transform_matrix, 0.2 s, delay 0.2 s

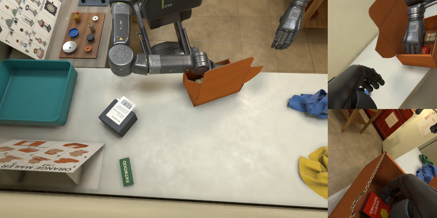R 480 88 780, 17 6 -98, -1 100 6, 42, tips 15 15 124, 21 72 126, 4 72 126, -13 67 120, -27 66 109. L 439 333 933, 7 -6 -100, -76 64 -9, 66, tips 15 -6 124, 21 -87 125, 4 -87 125, -12 -88 122, -28 -90 109. Base. Camera 895 -288 1709, -37 8 -93, 32 95 -4
right matrix: -0.985 -0.006 0.175 0.480 0.004 0.998 0.056 0.088 -0.175 0.056 -0.983 0.780; gripper: 0.042; thumb: 0.015 0.015 0.124; index: 0.021 0.072 0.126; middle: 0.004 0.072 0.126; ring: -0.013 0.067 0.120; little: -0.027 0.066 0.109
left matrix: -0.642 -0.764 0.068 0.439 -0.767 0.639 -0.059 0.333 0.002 -0.090 -0.996 0.933; gripper: 0.066; thumb: 0.015 -0.006 0.124; index: 0.021 -0.087 0.125; middle: 0.004 -0.087 0.125; ring: -0.012 -0.088 0.122; little: -0.028 -0.090 0.109
base: 0.000 0.000 0.000

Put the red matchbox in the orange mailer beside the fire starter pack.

right matrix: -0.985 -0.006 0.173 0.480 0.003 0.999 0.054 0.087 -0.173 0.053 -0.983 0.779; gripper: 0.062; thumb: 0.015 0.006 0.124; index: 0.021 0.082 0.126; middle: 0.004 0.081 0.126; ring: -0.013 0.083 0.122; little: -0.027 0.084 0.109
left matrix: -0.642 -0.764 0.069 0.439 -0.767 0.639 -0.058 0.333 0.001 -0.090 -0.996 0.933; index: 0.021 -0.086 0.126; little: -0.027 -0.089 0.109
